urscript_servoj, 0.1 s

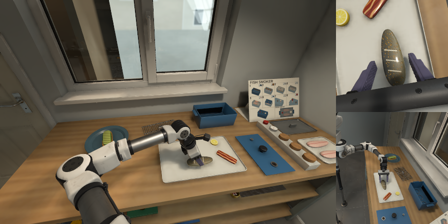R joints -57 83 91 119 89 66 17, 685 -127 48, 10 -46 -88, -98 -21 -1, 66. Torso joints 635. Base. Camera 258 4 605, 83 4 -56, 5 -100 0
servoj([-0.9869, 1.4537, 1.5826, 2.0836, 1.5480, 1.1477, 0.2932])
rq_move(102)
set_torso([0.635])
set_base([0.000, 0.000, 0.0000])

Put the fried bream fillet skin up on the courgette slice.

servoj([-0.9756, 1.4471, 1.5947, 2.0770, 1.5626, 1.1389, 0.2864])
